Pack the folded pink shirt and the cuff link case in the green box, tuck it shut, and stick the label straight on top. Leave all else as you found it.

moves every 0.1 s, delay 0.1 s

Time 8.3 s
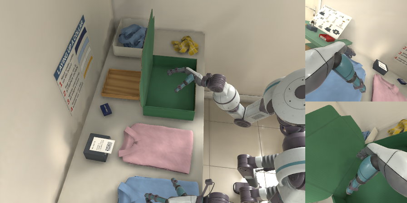C553 R535785505408530476475500597119t521486652i530630654m506630655e659864494 L514786348443549566581516557119t521513652i530370654m506370654e629860310

hold
R500498500e498500495 L500498500
R500494500e493499483 L500494500e499495502
R500488500e490495475 L500488500e500490503
R500483500e490490473 L501483500e500484503
R501479500e490485475 L501479500e500480502
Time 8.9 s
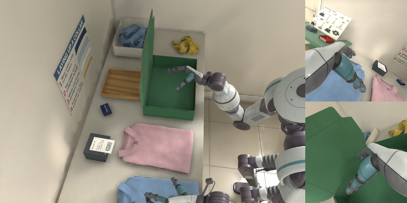C553 R535780505408530476475500597119t521486652i530630654m506630655e655861486 L514781348443549566581516557119t521513652i530370654m506370654e628856311

R501475500e488482477 L500475500e497478502
R500471500e484479479 L500471500e493476501
R499475500e488479482 L500474500500500500500e496477502
R499477500e492480484 L499476500e498479502
R500478500e494480486 L500478500e500479502
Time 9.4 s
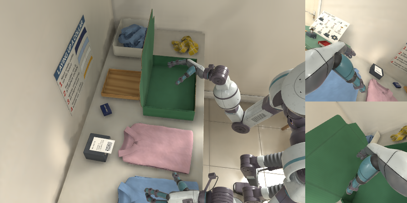C553 R535766505408530476475500597119t521486652i530630654m506630655e648850475 L514767349443549566581516557119t521513652i530370654m506370654e626844312

R501477500500500501500e494479487 L500477499e500479501
R500478500e495480487 L500478499e500480502
R500479500e495479488 L500479500500500501500e501480502
R500479500e494479489 L500479500e500480502
R500479500e495480490 L500479500e499480502
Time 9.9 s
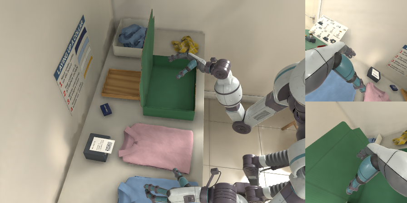C553 R536754505408529476475500597119t521486652i530630654m506630655e645839469 L514755348443549566580517557119t521513652i530370654m506370654e626833313

R500479500e495479489 L500478500e498479502
R500480500e497479488 L500480500e501480503
R500479500e496478488 L500479500e500479503
R500479500e496477488 L500479500e501479503
R500479500e497477487 L500479500e501478503
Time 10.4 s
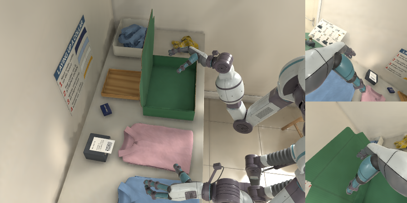C553 R536742505407529476475500597119t521486652i530630654m506630655e643828463 L514744348443549566580517557119t521513652i530370654m506370654e625821314

R500480500e498477487 L500480500e502478503
R500480500e498476486 L500480500e503478504
R500480500e499475483 L500480500e504478505
R500483500e502475481 L500483500e507478505
R500489500500501499500e506477480 L500489500500500499500e511481506
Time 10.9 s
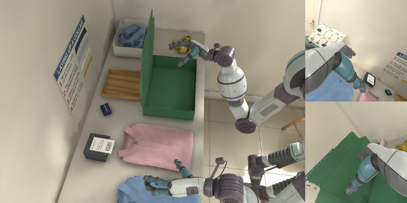C553 R535732505407529476475500597119t521486652i530630654m506630655e642815455 L514733348443549566580517557119t521513652i530370654m506370654e627810317

Re504484482 Le509488505
R500500500e499493486 L500500500
R499503500e497500493 L500503500
R499499499500500500500e496499498
L500497500500500500500
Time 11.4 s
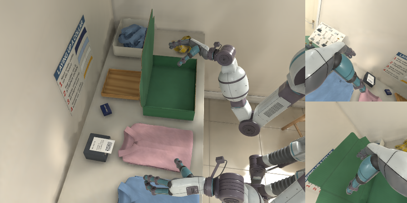C553 R535732505408530476475500597119t521486652i530630654m506630655e643811449 L514733348443549566581516557119t521513652i530370654m506370654e630807318

hold
hold
B498497500
B495491500
B491485500
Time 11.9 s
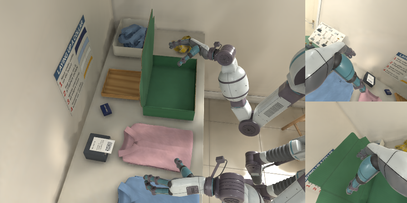C553 R536732505408531477475500597119t521486652i530630654m506630655e644811450 L514733349444549566581516557119t521513652i530370654m506370654e631807319

B488480500
B486475500
B483471500
B481468499
B480466499
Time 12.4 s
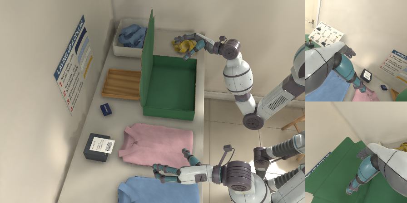C553 R546732519408531477475500597119t521486652i530630654m506630655e654811463 L524733362444549566581516557119t521513652i530370654m506370654e641807332

B479464500
B478463500
B478464500
B479465499
B481467500
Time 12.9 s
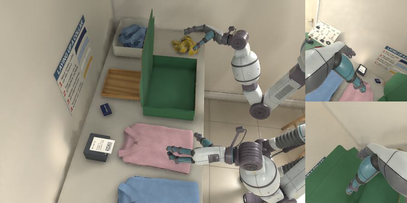C553 R561731537408530477476500597119t521486652i530630654m506630655e668811481 L538732380444549566581516557119t521513652i530370654m506370654e655807349

B483470500
R499500500 B485474500
B487478499
B490483500
B493489500
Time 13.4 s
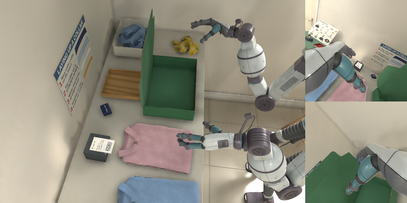C553 R570731549408530477476500597119t521486652i530630654m506630655e677811493 L548732393444549566581516557119t521513652i530370654m506370654e664807362

B497495500
hold
hold
hold
hold
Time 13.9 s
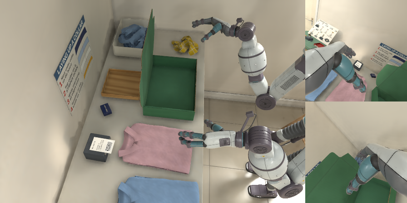C553 R570731550408530477476500597119t521486652i530630654m506630655e678811494 L548733393444549566581516557119t521513652i530370654m506370654e665807363

hold
hold
hold
hold
Lt511494502i500495498m500498500
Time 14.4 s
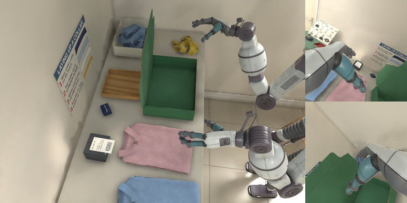C553 R571731550408530477476500597119t521486652i530630654m506630655e678811494 L548732394444549566581516557119t521513652i530370654m506370654e665807363

Lt549464500i502486494m500486498
Lt573427482i505467481m500467491
Lt562397457i507458470m500454481
Lt511392441m501460479
Lt481425456i503484485m501477484
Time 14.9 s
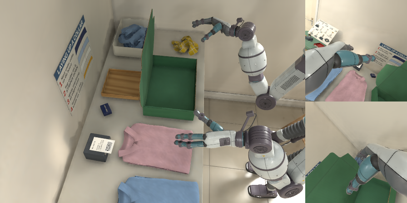C553 R571731550408530477476500597119t521486652i530630654m506630655e678811494 L548732394444549566581516557064t603412615i536331630m506323638e665807363

Li501494493m500487488
Lt485488495i501498497
Lt492495498i501496495
R500501501501499500500e505502508 L501502501499501500500i501494492m500499498
R501502503503498500500t500501500i500499500m500499500e512504520 L502505501497502499500
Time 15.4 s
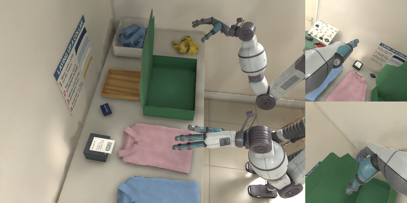C553 R571731550408530477475499597119t521486652i530630654m506630655e678811495 L548733394444550566581516556033t574373592i537328627m506311626e665807362

R502504506507496499500t500504501i500496501m500496500e523507537 L505511503493503498500t498499499
R503506509511494499500t500504501i500497501m500498500e535508554 L508517505489505497500
R504509511514493499500t500503501i500498501e541506558 L510522507486507497500
R505510512516492499500t500505501i500495500m500498500e540503552 L512525507485508496500
R505509512517491499500t500506500i500496500m500495500 L512527507484508495500
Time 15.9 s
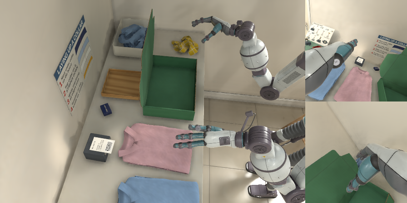C553 R572736555411538474465480592115t522491653i530625655m506628655e695814520 L553743396453565560587522544033t572372592i537326624m506311626e670805352

R504509512516491500500t500506500i500497500m500495500 L512528506484508495500
R504510512516491499500t500504500i500496500m500493500 L512528507484509495500
R505511512516491499500t500505500i500495500m500491500 L512528508484509496500
R505510512517491499500t500505500i500492500m500489500 L511527508484509496500
R504511512517491499500t500505500i500492500m500495500 L512529509484508495500
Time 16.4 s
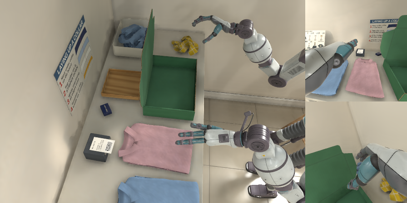C553 R575742561417549474450455574095t522500653i530616655m506615654e714809543 L560759400467584543594526523033t572372592i537326624m506311625e675801340

R504510512516491499500t500506500i500490500m500495500 L512528508484508495500
R504510512516491499500i500496500m500494500 L512528508484508495500
R504510512516491499500t500507500i500496500m500491500 L512528508484509495500
R505510511516491499500t500509500i500496500m500495500 L512529509484509495500
R505510511516491499500t500511500i500492500m500495500 L512529509484508495500
